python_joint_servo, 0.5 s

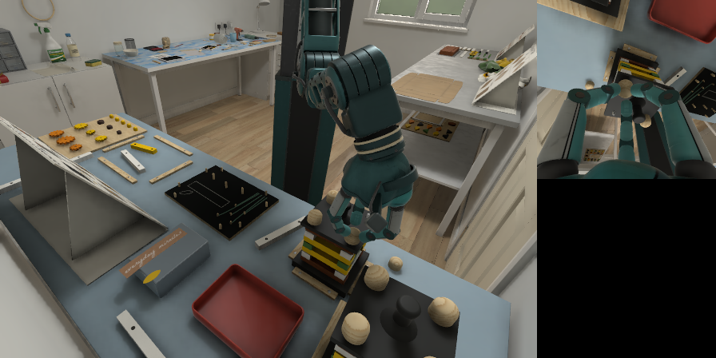R joints -13 31 81 25 -88 144, 539 154 166, -12 -5 -99, -56 -82 11, 20, tips 0 -19 153, 14 8 153, -17 10 154. Torso joints 798. Base. Camera 900 75 501, -80 -17 -58, -23 97 3
arm.servo_j([-0.233, 0.533, 1.421, 0.429, -1.531, 2.513])
arm.gripper.move(0.020)
arm.move_thumb(0.000, -0.019, 0.153)
arm.move_index(0.014, 0.008, 0.153)
arm.move_middle(-0.017, 0.010, 0.154)
torso.move(0.798)
base.move(0.000, 0.000, 0.000)

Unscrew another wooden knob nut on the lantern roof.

arm.servo_j([-0.270, 0.491, 1.457, 0.256, -1.425, 2.770])
arm.gripper.move(0.016)
arm.move_thumb(0.000, -0.017, 0.153)
arm.move_middle(-0.014, 0.008, 0.153)
base.move(0.000, 0.000, 0.001)
